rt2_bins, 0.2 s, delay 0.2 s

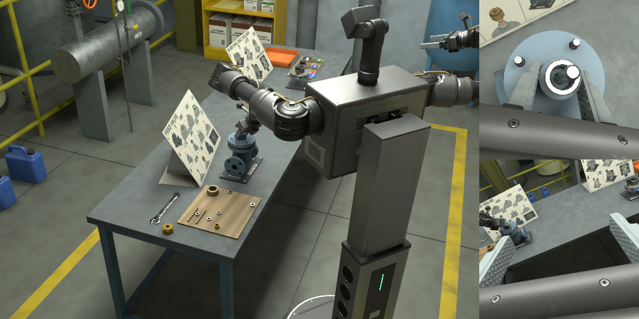R 336 -520 1393, 82 49 -29, 50 -87 -4, 110. L 635 162 982, 57 14 -81, 23 -97 -1, 42. Base. Camera -1101 979 2118, 76 -35 -55, -42 -91 0

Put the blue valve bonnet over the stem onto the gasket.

0 128 128 128 128 128 128 0 128 128 128 128 128 128 181 128 128 128
